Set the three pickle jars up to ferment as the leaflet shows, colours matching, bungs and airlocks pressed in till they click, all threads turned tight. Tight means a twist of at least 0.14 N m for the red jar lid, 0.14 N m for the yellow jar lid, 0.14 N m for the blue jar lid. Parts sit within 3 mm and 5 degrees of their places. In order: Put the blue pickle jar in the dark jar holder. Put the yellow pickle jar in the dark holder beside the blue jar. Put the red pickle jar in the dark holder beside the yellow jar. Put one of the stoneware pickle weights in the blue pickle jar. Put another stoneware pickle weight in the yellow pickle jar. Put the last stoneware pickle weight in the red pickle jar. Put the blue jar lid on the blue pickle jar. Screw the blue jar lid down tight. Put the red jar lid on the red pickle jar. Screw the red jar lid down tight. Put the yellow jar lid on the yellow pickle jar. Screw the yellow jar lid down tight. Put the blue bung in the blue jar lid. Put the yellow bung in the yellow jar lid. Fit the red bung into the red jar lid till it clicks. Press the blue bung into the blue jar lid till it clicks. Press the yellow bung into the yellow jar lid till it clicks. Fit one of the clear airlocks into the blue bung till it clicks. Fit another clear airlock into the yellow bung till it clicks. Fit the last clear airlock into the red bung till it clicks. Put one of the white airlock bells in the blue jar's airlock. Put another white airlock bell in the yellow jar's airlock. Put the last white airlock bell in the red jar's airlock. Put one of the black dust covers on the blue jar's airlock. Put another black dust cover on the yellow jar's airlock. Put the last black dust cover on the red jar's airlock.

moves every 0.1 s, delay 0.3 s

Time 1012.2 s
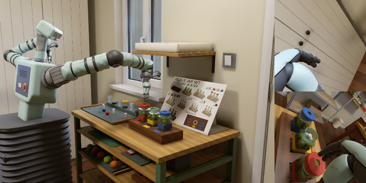C511 R512586647499600500491500400070t512498605i520581605m505580605e467527616 L327545791500600500525499403081t513510603i518411604m503410605e265532758

R507501521501465500500
R507502521501465500500
R507503522501465500500
R507505522501465499500
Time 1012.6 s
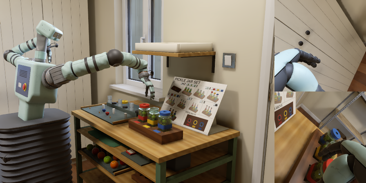C511 R516587659500600500544500410070t512498605i520581605m505580605e467526618 L327545791500600500525499403081t513510603i518411604m503410605e265532758

R507507522501465499500
R507508522501464500500
R508513523501466500500
R508521523501470500500
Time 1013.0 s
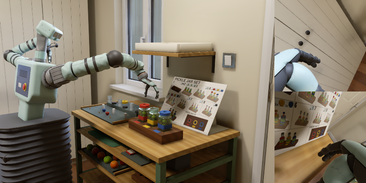C511 R520589669500600499584500446070t512498605i520581605m505580605e467527616 L327545791500600499525499403081t513510603i518411604m503410605e265532758

R506523518501478500500
R503520509501488500500
R501513502501495500500
R499505500
